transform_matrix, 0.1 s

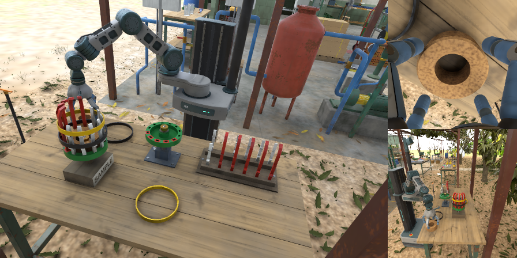R 408 -458 70, 0 0 -100, -4 -100 0, 111, tips 0 -65 158, 66 0 158, 0 65 157, -65 0 158. Base. Camera 1211 314 714, -80 -21 -56, -32 94 10
matrix: 0.999 -0.043 0.000 0.408 -0.043 -0.999 0.002 -0.458 0.000 -0.002 -1.000 0.070; gripper: 0.111; thumb: 0.000 -0.065 0.158; index: 0.066 0.000 0.158; middle: 0.000 0.065 0.157; ring: -0.065 0.000 0.158
base: 0.000 0.000 0.000

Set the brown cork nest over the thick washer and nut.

matrix: 0.999 -0.044 0.002 0.408 -0.044 -0.999 0.000 -0.459 0.002 0.000 -1.000 0.052; gripper: 0.091; thumb: 0.000 -0.059 0.157; index: 0.060 0.000 0.158; middle: 0.000 0.058 0.157; ring: -0.058 0.000 0.158
